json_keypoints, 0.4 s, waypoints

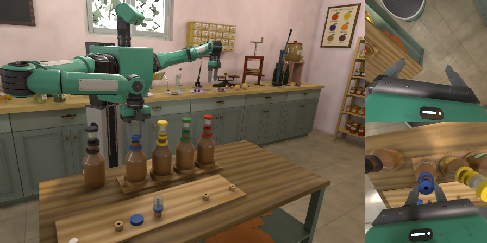R 392 -384 225, 0 0 -100, 55 83 0, 39. L 462 384 381, 0 0 -100, 0 100 0, 110. Base. Camera 929 -1141 578, -38 87 -30, 91 41 4
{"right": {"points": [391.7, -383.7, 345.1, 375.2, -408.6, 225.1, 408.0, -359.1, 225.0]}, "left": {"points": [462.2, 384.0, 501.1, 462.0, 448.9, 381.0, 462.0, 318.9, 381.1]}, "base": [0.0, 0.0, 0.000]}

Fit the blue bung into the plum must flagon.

{"right": {"points": [391.6, -383.8, 330.7, 378.0, -404.6, 210.8, 405.3, -363.4, 210.7]}, "left": {"points": [462.2, 384.2, 500.9, 462.1, 449.1, 380.8, 462.1, 319.1, 381.0]}}
